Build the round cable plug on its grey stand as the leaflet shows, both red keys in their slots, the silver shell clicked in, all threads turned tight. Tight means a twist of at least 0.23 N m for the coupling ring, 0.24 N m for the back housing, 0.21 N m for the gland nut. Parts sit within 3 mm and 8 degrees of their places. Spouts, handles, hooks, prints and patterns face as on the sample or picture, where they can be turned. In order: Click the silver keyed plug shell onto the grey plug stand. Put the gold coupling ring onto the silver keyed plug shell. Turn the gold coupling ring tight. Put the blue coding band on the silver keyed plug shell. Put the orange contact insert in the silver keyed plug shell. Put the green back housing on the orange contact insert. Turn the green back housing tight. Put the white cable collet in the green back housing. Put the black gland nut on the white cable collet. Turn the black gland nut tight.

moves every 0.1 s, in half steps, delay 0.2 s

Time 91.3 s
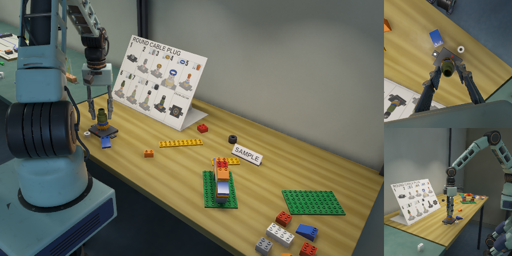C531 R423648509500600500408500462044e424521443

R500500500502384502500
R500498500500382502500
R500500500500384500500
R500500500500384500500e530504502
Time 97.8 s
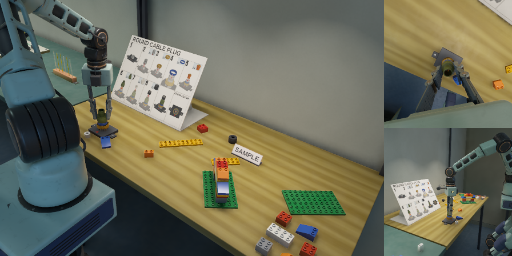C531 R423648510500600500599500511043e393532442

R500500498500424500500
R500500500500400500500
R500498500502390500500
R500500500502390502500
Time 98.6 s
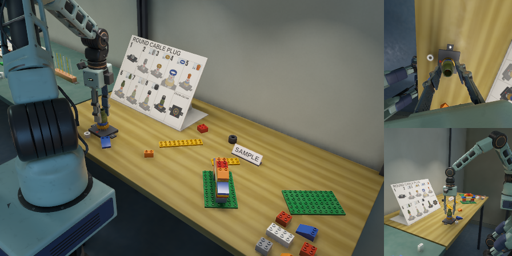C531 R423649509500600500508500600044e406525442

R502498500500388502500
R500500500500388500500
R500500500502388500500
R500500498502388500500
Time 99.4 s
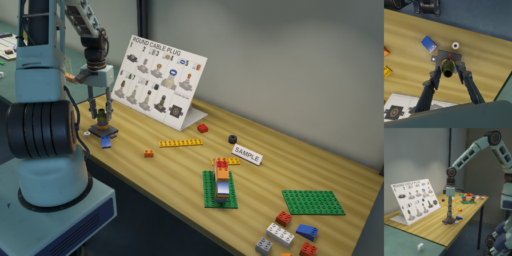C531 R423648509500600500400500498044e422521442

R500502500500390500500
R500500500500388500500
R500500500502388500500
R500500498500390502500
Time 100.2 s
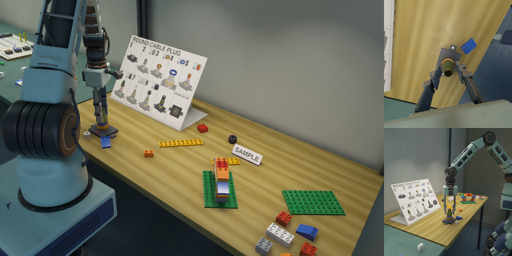C531 R423648509500600500512500401044e437521444

hold
hold
R500500498500504500484
R500500498500510500500
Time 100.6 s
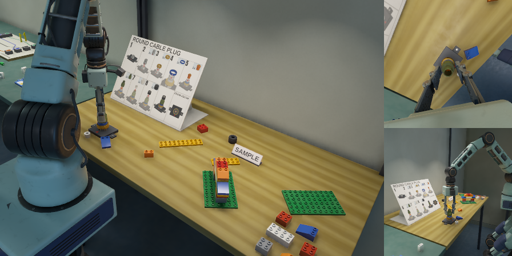C531 R423648509500600500521500402044e438522444

R500500500500526500500
R502500500500546500500
R500500498500574500500
R500500498500594500500
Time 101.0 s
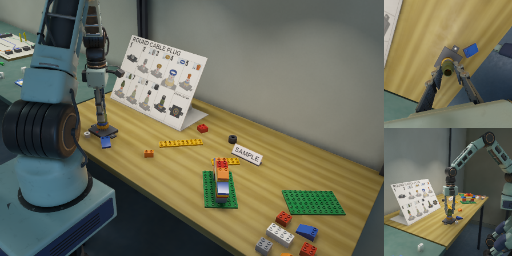C531 R423648509500600500495500400035e436521443

R500500498498602500500
R500500498498604500500
R500502498498604498500
R500502498498604500500
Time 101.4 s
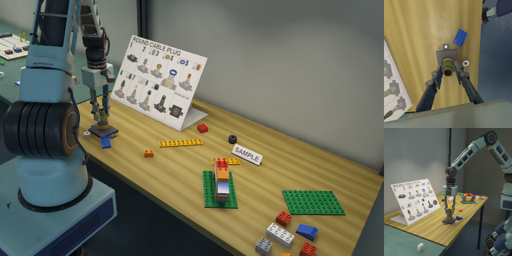C531 R423648509499600501434500425035e430520443

R500502498498604500500
R500502498498604500500
R500502498498602500500e460506501
R500502498498602500500
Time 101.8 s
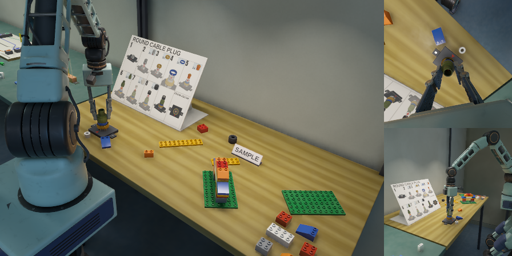C531 R423648509500600501400500493035e423521442

R498502498498604500500
R498502498498604500500
R498502498498604500500
R498502498498602500500
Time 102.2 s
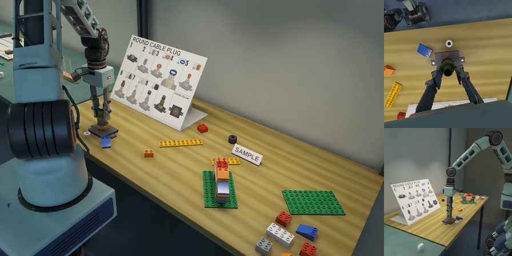C531 R423648509500600500424500565035e415522442

R498502498498602500500
R498502498498600500500
R498502500498580500500
R498502500498556500500e473514503
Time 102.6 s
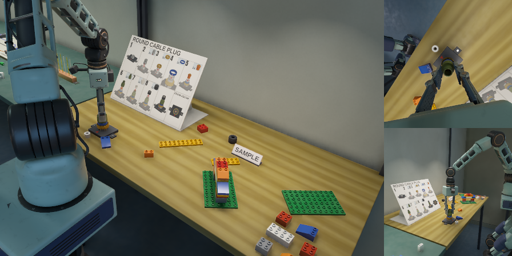C531 R423648509500600501491499600035e409524442

R498504500498546500500
R498504500498546500500
R498504500498546500500
R498504500498544500500
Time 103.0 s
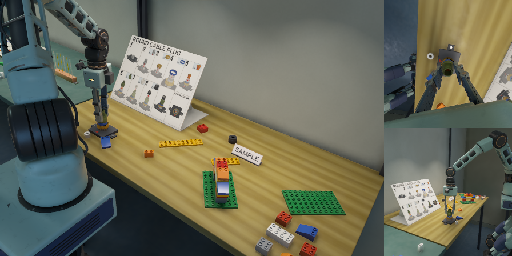C531 R423648509500600501530499596035e404526442

R500504500498544500500
R500504498498544500500
R500500500500488500500
hold
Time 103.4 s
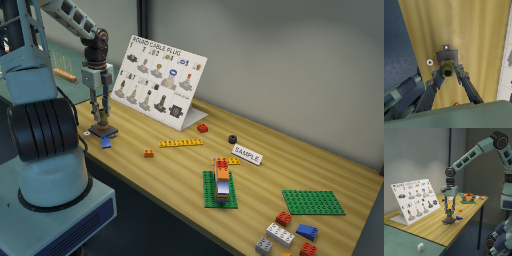C531 R423648509500600500558500581034e401527442

hold
hold
hold
R500500500500516500490
R500500500500534500500
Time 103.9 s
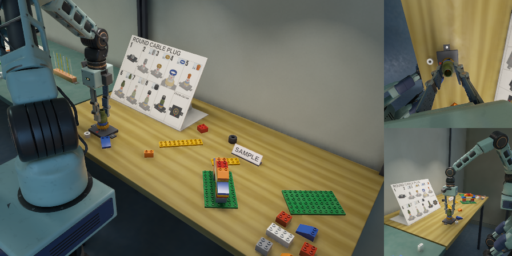C531 R423648509500600500548500588034e402527442

R500500500500540500500
R500500500500534500500
R500500500500522500500
hold
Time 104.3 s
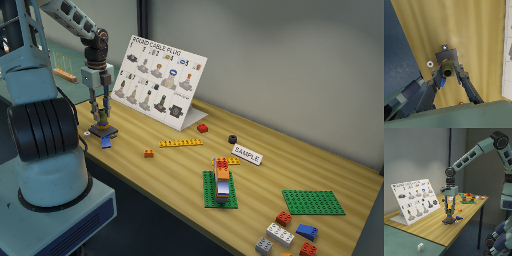C531 R423648509500600500565500576034e400528442

hold
R502500500498506500513
hold
R500500500500504500500
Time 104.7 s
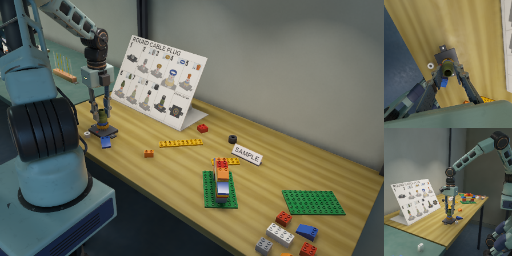C531 R423648509500600500569500573035e400528442

hold
hold
hold
R500484500500486500500
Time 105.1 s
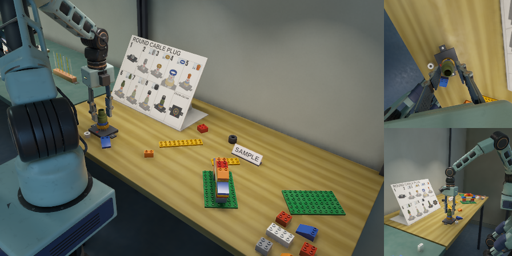C531 R423648509500600500570500571047e400528442

R500464500500468500500
R498440498500448500500
R491428491500432500500
R466444467500424500500
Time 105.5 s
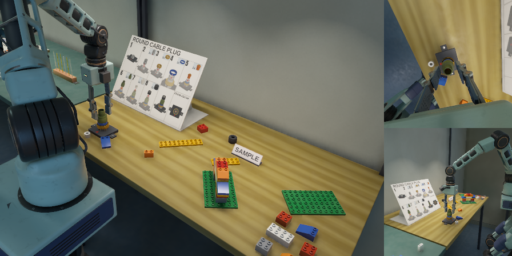C531 R423643509500600500558500582047e402524439

R440478446500422500500e499460447
R444530452500424500500
R462570467500426500500
R482582484498426502500
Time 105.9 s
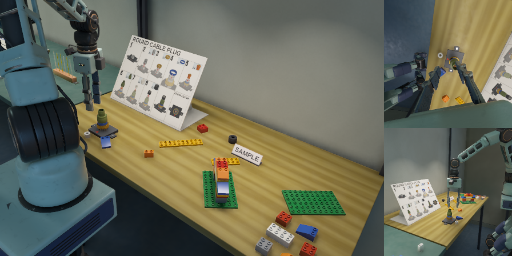C531 R414635501500600501504499600047e404516429

R493574493500426502500
R498554500500440500500
R500536498500460500500
R498518500500480502500
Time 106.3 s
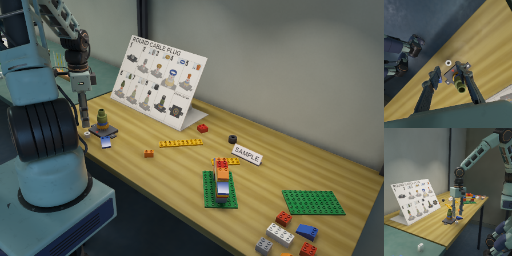C531 R411652498500600500448500585047e406520436

hold
R500500500502500500500
hold
R500500500500500500500
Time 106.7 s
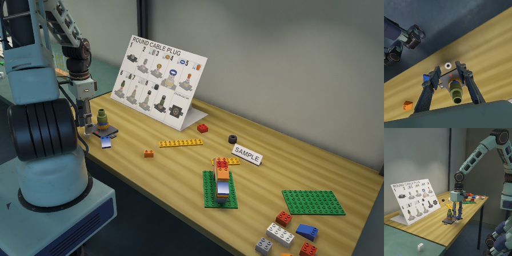C531 R411654498500600500440500580047e407521438

hold
R502502500500500500492
R502512500
R502524502
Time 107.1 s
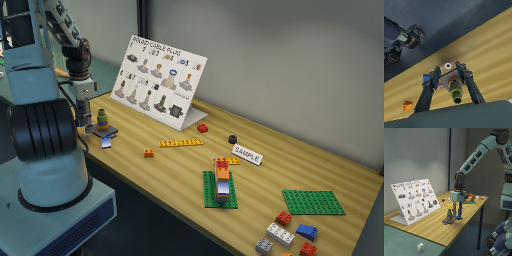C531 R411654498500600500440500580047e407521438

R501528504
R502522502
R500512500
R500504500
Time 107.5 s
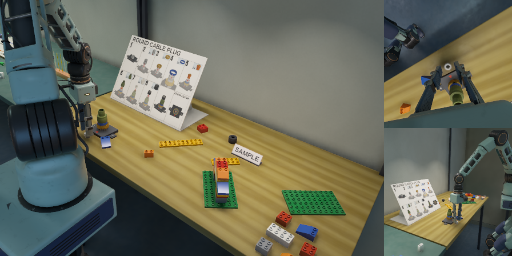C531 R411659499500600500440500580039e407524441

hold
hold
R500500500500500500478
hold
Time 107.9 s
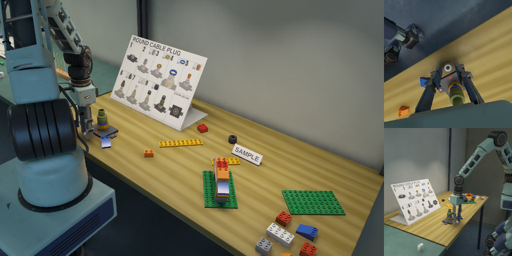C531 R411660499500600500440500580039e407524441

hold
hold
hold
hold
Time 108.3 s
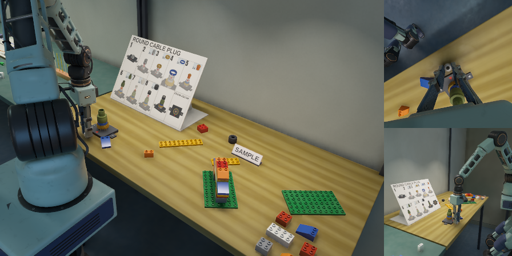C531 R411660499500600500440500580022e407524441

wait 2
R500482500
R500462500
R500438500
R502420500
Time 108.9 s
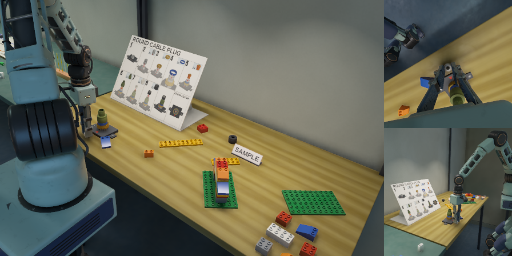C531 R411658499500600500440499580022e407522439

R506402503498492500500
R513398510498482500500
R531414528498470500500
R547440542500460500500e523498507
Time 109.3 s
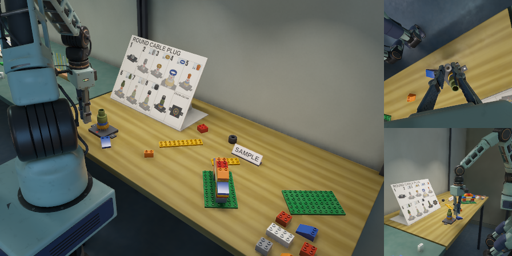C531 R412639499500600500437499578022e411513429

R551482545500456500500e521512527
R544520538500456500500
R525536523500464500500
R509532509502476500500
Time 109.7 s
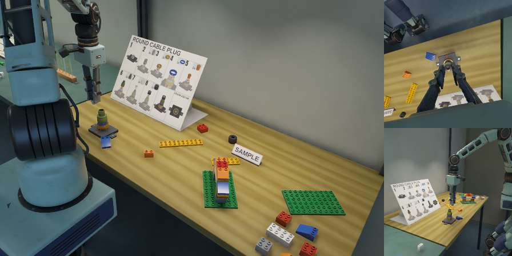C531 R421630507500600499417500556022e416515434

R500518500502488498500
hold
hold
hold
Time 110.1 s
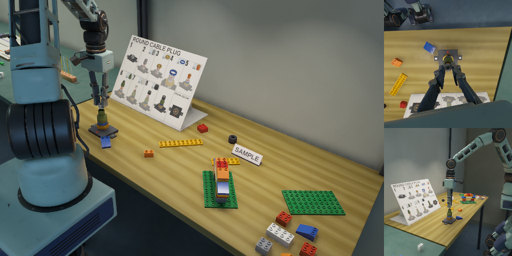C531 R423635509500600500409500542022e417517437

R500502500
R500506500
R500510500500506500500
R500510500500518500500
R500508500500526500500
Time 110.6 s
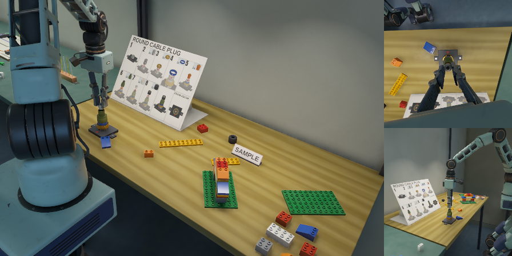C531 R423636509500600500410500543022e417517437

R500508500500530500500
R500510500500530500500
R500512500500530500500
R500508500500522500500
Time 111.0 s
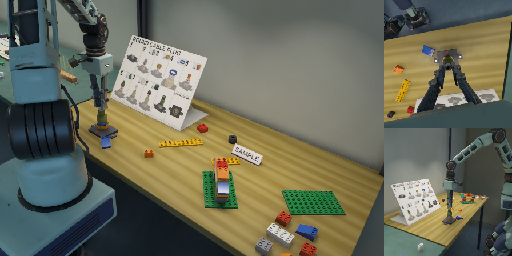C531 R423638509500600500420500560022e415518438

R500504500500510500500
hold
hold
R500500500
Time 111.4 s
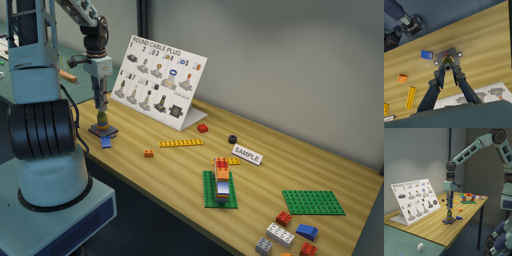C531 R423639509500600500428500570022e414519438

hold
hold
hold
R500500500500500500512
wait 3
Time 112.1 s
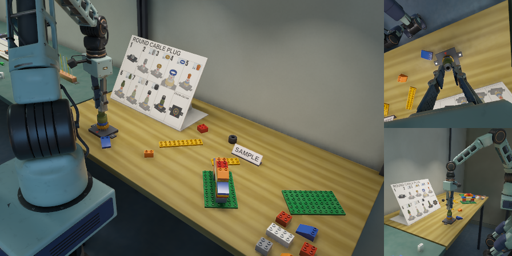C531 R423639509500600500428500570034e414519438

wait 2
R500486500500492500514
R506470499500482500500
R533460498500470500500
R561460496500460500500
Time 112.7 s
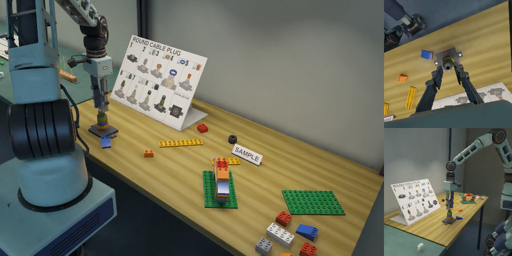C531 R423637509500600500425500567042e415517437

R588472493500456500500
R602486491500456500500
R608496492500456502500
R610498492500454500500
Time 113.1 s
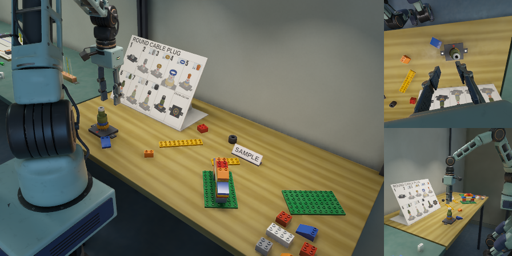C531 R438630508500600500409500542048e425514435

R608500492500456500500
R608500492500456500500
R610500492502454500500
R608500492502456498500
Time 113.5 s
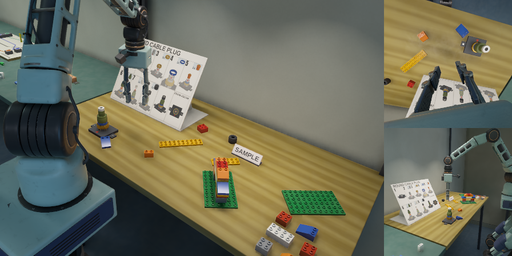C531 R462630507500600499400500509048e438515436

R608500492500456498500
R606500491500456500500
R610500492500456500500e556524507
R610500492502454498500
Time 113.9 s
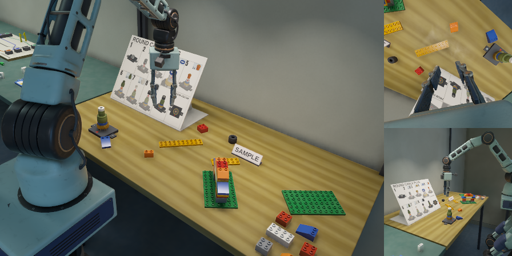C531 R486629506500600500403500476048e452518437

R610500492502454498500
R608500492500456500500
R610500492500456500500
R610504492502456498500
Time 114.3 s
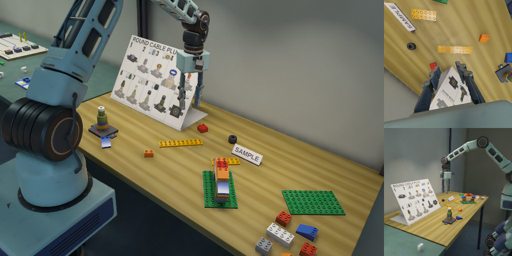C531 R509629504500600500417500445048e465525439

R608516492502454498500
R602530493502454498500
R586556493500456498500
R563572496502456498500
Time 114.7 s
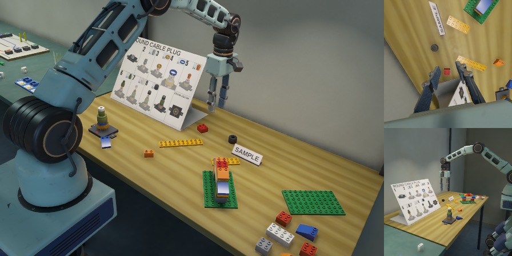C531 R533632503500600500440499420048e481537439

R538578499502456498500
R518570500502458498500
R504554501500466498500
R500536500500476498500
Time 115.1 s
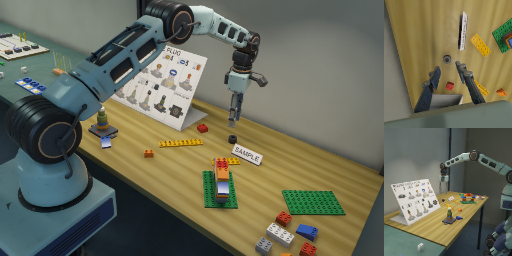C531 R545647502499600500469500405048e490550440

R500518502500488500500
R500506500
hold
hold
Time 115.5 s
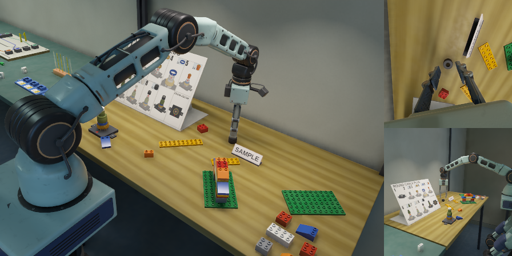C531 R545654502500600500484500401048e491553441

R500510498
R500524498
R500532500
R500530500502500498500
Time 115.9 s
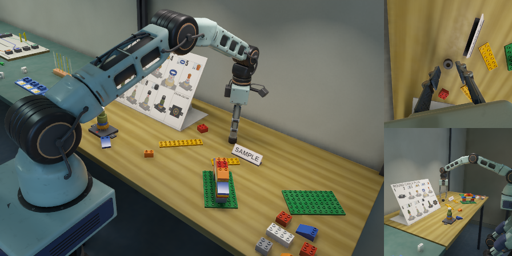C531 R545655502500600500484499401048e491554441

R500524500
R500516500
R500510500
hold
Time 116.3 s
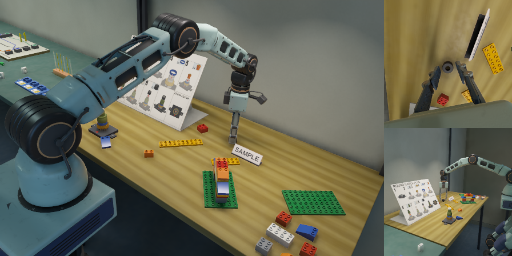C531 R545661502500600500484501401048e492555441

R500500500
hold
R500500500500500500476
hold
hold
